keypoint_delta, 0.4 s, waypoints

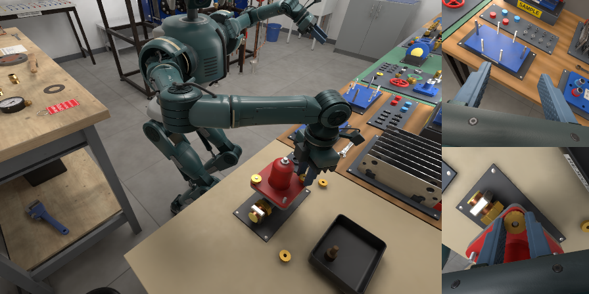R 226 454 389, 1 100 0, 23 -1 -97, 25. L 457 307 1065, 76 55 -35, -42 1 -91, 60. Base. Camera 1354, 1 67 74, 100 -1 0

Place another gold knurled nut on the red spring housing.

R500502500523500472476500529 L500500500 B500500500
